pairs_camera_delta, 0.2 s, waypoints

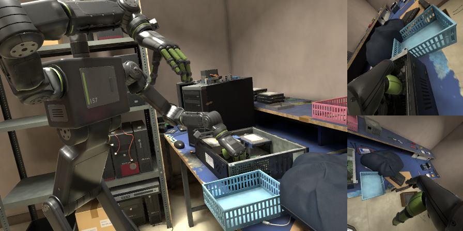R -11 -98 659, 13 97 19, 84 0 -54, 96, tips 15 -12 123, 21 106 124, 4 106 125, -13 107 122, -28 104 102. L 245 217 953, 21 95 22, -53 -8 84, 0, tips 14 -39 125, 17 -49 125, 6 -44 68, -10 -40 60, -21 -40 54. Camera 469, -13 -97 -19

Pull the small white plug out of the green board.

R: position x=+0 y=+0 z=+0 | L: position x=-2 y=+7 z=+0 rotation rx=-0.9 ry=-0.2 rz=+2.0 thumb thumb_x=+2 thumb_y=-16 thumb_z=-5 index index_x=+3 index_y=+14 index_z=-6 middle middle_x=+0 middle_y=+0 middle_z=-3 ring ring_x=+0 ring_y=-1 ring_z=-3 little little_x=+0 little_y=-1 little_z=-1
